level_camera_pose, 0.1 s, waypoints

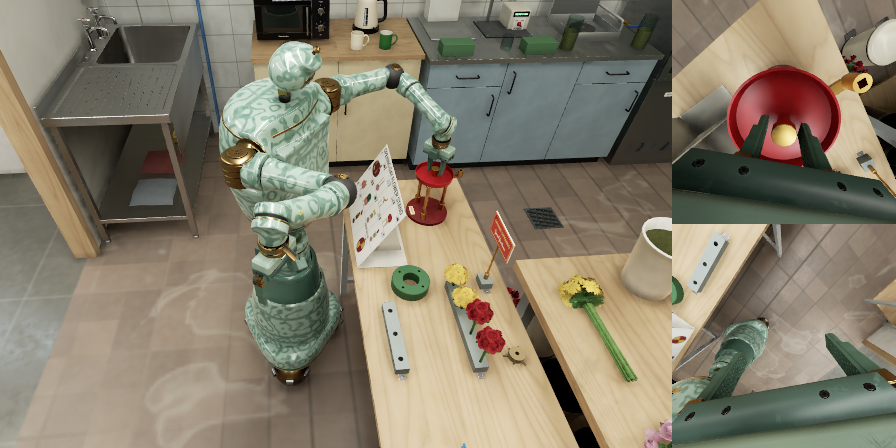R -123 876 696, 0 100 0, -49 0 -87, 110. L 413 1096 1438, 2 100 2, 75 -1 -66, 41. Base. Camera 2118, 1 70 72, 100 -2 0
R469719424500600500451500413110 L603774610502600502575499434041 B500500500

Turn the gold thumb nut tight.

L603774609502600502575499433007
